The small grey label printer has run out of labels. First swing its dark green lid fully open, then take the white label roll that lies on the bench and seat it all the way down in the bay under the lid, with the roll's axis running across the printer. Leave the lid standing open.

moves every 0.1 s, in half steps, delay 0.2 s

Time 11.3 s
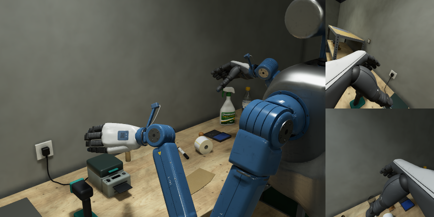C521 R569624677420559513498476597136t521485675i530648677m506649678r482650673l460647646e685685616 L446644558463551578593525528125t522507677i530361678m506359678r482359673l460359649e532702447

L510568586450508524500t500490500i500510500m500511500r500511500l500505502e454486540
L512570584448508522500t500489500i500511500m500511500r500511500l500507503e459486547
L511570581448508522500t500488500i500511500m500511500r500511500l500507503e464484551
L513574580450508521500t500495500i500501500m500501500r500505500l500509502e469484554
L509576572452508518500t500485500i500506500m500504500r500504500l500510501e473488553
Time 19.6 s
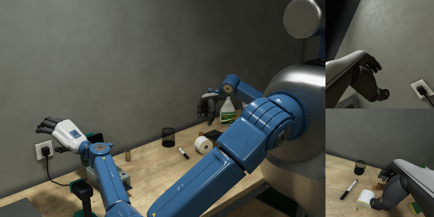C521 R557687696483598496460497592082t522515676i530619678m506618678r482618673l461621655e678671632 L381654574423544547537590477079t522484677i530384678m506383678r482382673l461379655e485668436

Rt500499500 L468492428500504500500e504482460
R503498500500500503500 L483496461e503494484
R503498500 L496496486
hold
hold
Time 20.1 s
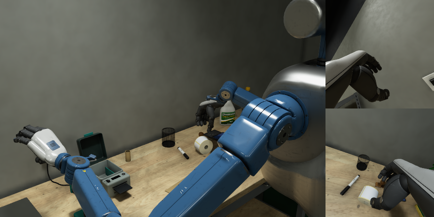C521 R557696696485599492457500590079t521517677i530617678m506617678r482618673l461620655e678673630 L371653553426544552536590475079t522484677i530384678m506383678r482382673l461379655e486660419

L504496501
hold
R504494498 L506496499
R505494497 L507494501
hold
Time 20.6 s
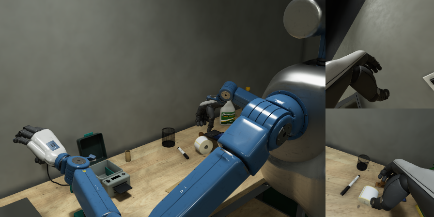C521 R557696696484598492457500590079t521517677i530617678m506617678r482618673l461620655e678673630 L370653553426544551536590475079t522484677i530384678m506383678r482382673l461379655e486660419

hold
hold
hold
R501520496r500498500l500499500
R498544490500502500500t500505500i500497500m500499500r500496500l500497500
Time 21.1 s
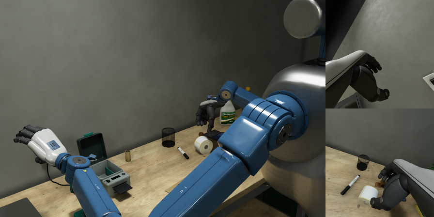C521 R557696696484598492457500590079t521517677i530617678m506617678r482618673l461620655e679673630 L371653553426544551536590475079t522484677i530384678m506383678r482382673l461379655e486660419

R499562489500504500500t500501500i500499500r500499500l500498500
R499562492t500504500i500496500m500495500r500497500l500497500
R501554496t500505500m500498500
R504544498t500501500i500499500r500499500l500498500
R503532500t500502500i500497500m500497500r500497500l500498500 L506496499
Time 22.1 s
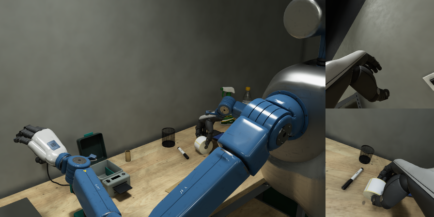C521 R556716694484598492458500591061t522527676i529609678m506611678r483611673l461614655e679680623 L371653553426544551536590475079t522484677i530384678m506383678r482382673l461379655e486660419

Rt500499500i500495500m500495500r500495500l500494500
Ri500495500l500494500
Ri500496500m500495500r500495500l500495500
Rt500507499m500499499r500495500l500496500
Rt501518498i499492499m500497499
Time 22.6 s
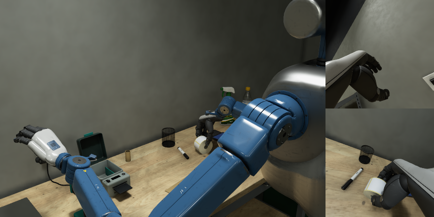C521 R556716694484598493458500591061t521523676i530606678m506606678r483607673l461609655e679680623 L371653553426544551536590475079t522484677i530384678m506383678r482382673l461379655e486660419

Rt502528495i499488497m500495498
Rt501524496m500496499r500496499
R502496501i500485498m500493499r500495499l500498500
R502484501t500520496i500486498l500496500
R503468500t500518497i500487498m500494499r500496499
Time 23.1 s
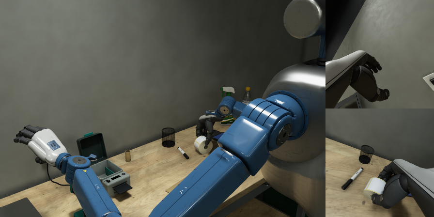C521 R556716694484598493458500591054t522529676i529605678m506605677r482604673l461605655e679680623 L371653553426544551536590475079t522484677i530384678m506383678r482382673l461379655e486660419

R503450500t500516497i500490498m500496499
R504436498t499513498i500492498r500497499
R503428500t499511499i500493499m500497500
R503430500t499510499i500494499m500498500r500498500
R503444500t499510498
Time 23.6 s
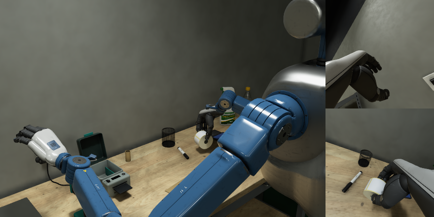C521 R556705694484598493458500591055t522527677i530604678m506604678r482603673l461602655e679678626 L371653553426544551536590475079t522484677i530384678m506383678r482382673l461379655e486660419

R502456501t499509498i500496499r500499500
R503474500t499507499m500499500
hold
R503498500500500500500t500509499i500495499m500498499r501498499
Rt500511498i500494499
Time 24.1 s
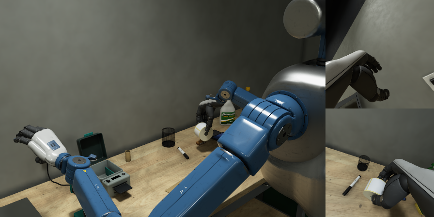C521 R556695694484599493458500591056t521526677i530604678m506604678r482604673l461602655e677674629 L371653553426544551536590475079t522484677i530384678m506383678r482382673l461379655e486660419

R501494496502498501500t500512498m500497499l500499500e498494506
R488480477506490502500r500499500
R471464456512482504500t500513498i500493499
R453452434518472507500
R441448421521464506500
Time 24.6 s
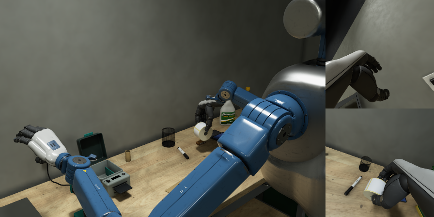C521 R554693691484599495454497589055t521527676i530603678m506604678r482604673l461601655e678674630 L371653553426544551536590475079t522484677i530384678m506383678r482382673l461379655e486660419

R429448414519458505500
R420450414520454504500
R413454417520452504500
R408460417520452501500
R405464420518452500500
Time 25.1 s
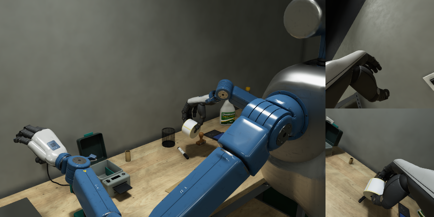C521 R532679668479597509423478560055t521527676i530603678m506604678r482604673l461601655e670673631 L371653553426544551536590475079t522484677i530384678m506383678r482382673l461379655e486660419

R402468421520454498500t501512498
R398474425520456498500e418472516
R396480425520456498500
R393484429520458498500
R391488432521460496500
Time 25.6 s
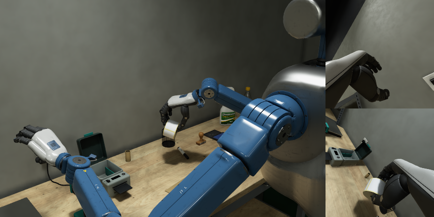C521 R508673650478596517406474523055t521527676i530603678m506604678r482604673l461601655e655668635 L371653553426544551536590475079t522484677i530384678m506383678r482382673l461379655e486660419

R388496435521462496500
R387500436521462496500
R387508439521464494500
R386512444521464494500
R387522449518464494500
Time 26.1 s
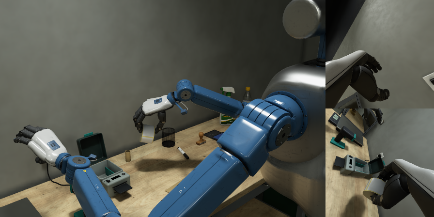C521 R477672633476593528403480483055t522527676i530603678m506604678r482604673l461601655e628658634 L371653553426544551536590475079t522484677i530384678m506383678r482382673l461379655e486660419

R387530455516464493500
R396536460513466493500
R406536460511470496500e401454441
R419536460508476499500e411442451
R430536459506480499500e420432456
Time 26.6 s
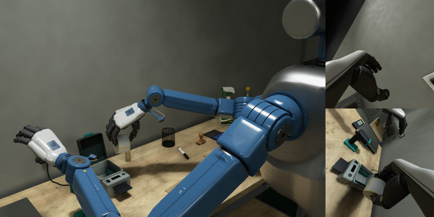C521 R447681621475591534413494451055t522527676i530604678m506604678r482604673l461601655e599645624 L371653553426544551536590475079t522484677i530384678m506383678r482382673l461379655e486660418

R447536467504480498500e428438452
R460532473504482498500e438452447
R480516486503488500500e460472460
R495502496500496503500t499511499m500496499r500498500e479490478
hold
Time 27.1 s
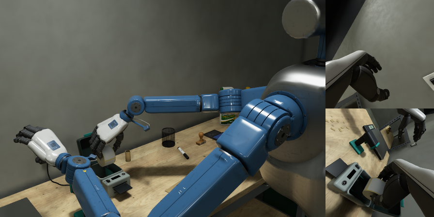C521 R430692611473590534423501436055t522527676i530604678m506604678r482604673l461601655e580629613 L371653553426544551536590475079t522484677i530384678m506383678r482382673l461379655e486660418

hold
R507494501i500494499
Rt499511498m500497499
R505506494500498500500t499509498i500495499
R504526488500496500500e485500477
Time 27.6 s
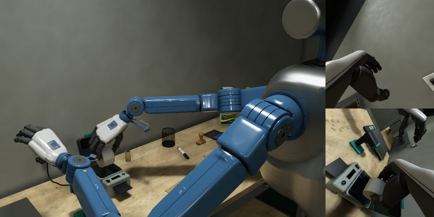C521 R430692612472590533424500435055t522527677i530603678m506604678r482603673l461601655e579628612 L371653553426544551536590475079t522484677i530384678m506383678r482382673l461379655e486660418

R506542487502494501500t499509499e485500477
R506544492500496503500t499511498i500494499e484502479
R508542494499498502500t499513498r500498499e485508475
R507542498e481516466
R505538497e480518461
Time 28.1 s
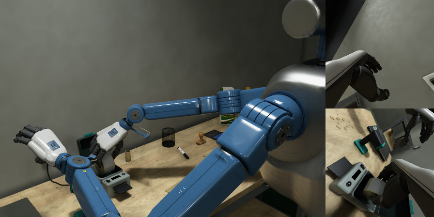C521 R430702610470590532426500433055t521526676i530603678m506604678r482603673l461601655e578629611 L371653553426544551536590475079t522484677i530384678m506383678r482382673l461379655e486660419

R507536498e481518464
R507530498
R507524498
R507516498
R507512498
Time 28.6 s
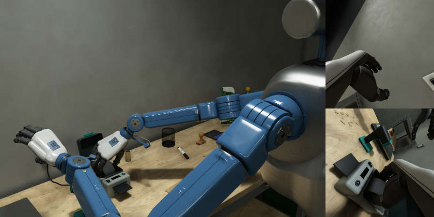C521 R430713609471590532426500433055t521527676i530603678m506604678r482603672l461601655e577633606 L371653553426544551536590475079t522484677i530384678m506383678r482382673l461379655e486660418

R506508499
hold
hold
Rt500513498i499493499m501496499r500499500
Rt501514498
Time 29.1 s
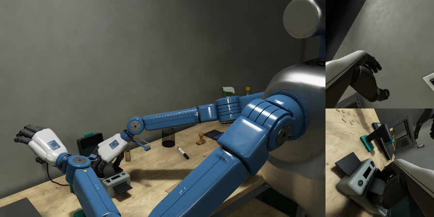C521 R430715609470590532426499433055t521527676i530603678m505604678r482603672l461601655e576635603 L371653553426544551536590475079t522484677i530384678m506383678r482382673l461379655e486660419

R508506499t500507500i500497500m500498500
R508506499t501500500i501500500m499500500r500499500
Rt500499500i501501500m500501500r500501500l500501500
hold
Rt500500499i500502500m500502500r500502500l500502500
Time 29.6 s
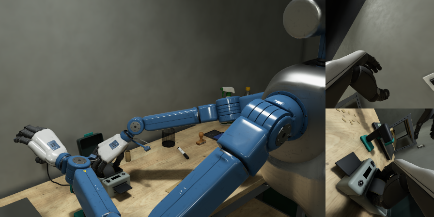C521 R430715609470590532426499433057t520525677i530604678m505604677r482603673l461601655e576635603 L371653553426544551536590475079t522484677i530384678m506383678r482382673l461379655e486660419

Rt500499500m500503500r500502500l500502500
Rt500497500i500505500m500506501r500503500l500504500
Rt501496500i500505500m500506501
Ri500506500m500506501r500502500
Rt501494500i500506500
Rm500506501
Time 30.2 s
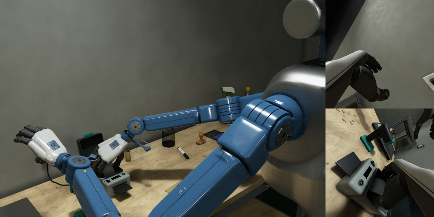C521 R430715609469590532426499432058t520526676i530605678m505606677r482607673l461605655e576636604 L371653553426544551536590475079t522484677i530384678m506383678r482382673l461379655e486660419

Rt501492501i500506500
Rt501491501i500507501m501506501
Rt501490501
Rt501489501i500507501m501507501
Ri500507500
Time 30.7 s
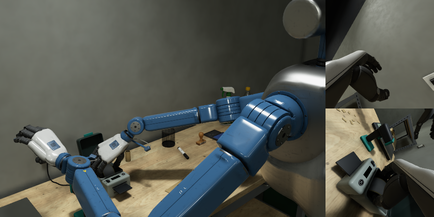C521 R430715609470590532426499432059t521526676i530606678m505607677r482608673l461605655e576635603 L371653553426544551536590475079t522484677i530384678m506383678r482382673l461379655e486660419

Rt500488501
Rt500487500i500508500m500507501
Rt500486500
Rt500485500m500508501
Ri500509500
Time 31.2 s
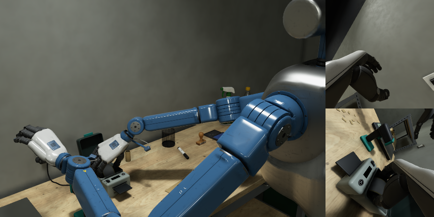C521 R430715609470590532426499432059t521526676i530606678m505607677r482608673l461605655e576635603 L371653553426544551536590475079t522484677i530384678m506383678r482382673l461379655e486660419

Rt500484500
Rt500483500
Rt500482500i500510500m500509502
R507498501t500481500
R507488501
R506476499t500480499i500511500
R507468501
R510456500t501493500i500506501r500504500l500509500
R511438499t500509501i500496501m500496499
R515426491t501527499i499487500m500492498r500505500l500509500e502466523 L506494499
